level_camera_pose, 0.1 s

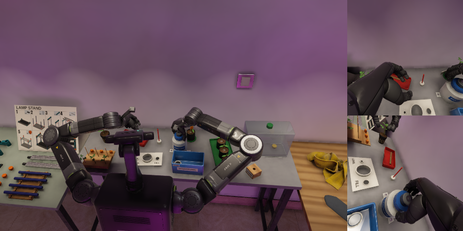R -13 951 963, 0 100 0, -61 1 79, 64, tips 15 7 125, 21 86 125, 4 87 126, -12 86 121, -26 82 111. L -233 866 948, 48 87 11, 24 0 -97, 33, tips 15 -23 124, 24 -71 125, 6 -70 125, -10 -40 66, -21 -39 59. Base. Camera 1089, -3 64 77, 100 5 0
R497738491500600500439501579064t500500500i500500500m500500500r500500500l500500500 L442716487548587511524500403033t500500500i500500500m500500500r500500500l500500500 B500500500

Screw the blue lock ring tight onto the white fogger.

R497738491500600500439500580062t500502500i500498500m500497500r500498500l499504498 L442716487548587511524499403032i500499500l499500500
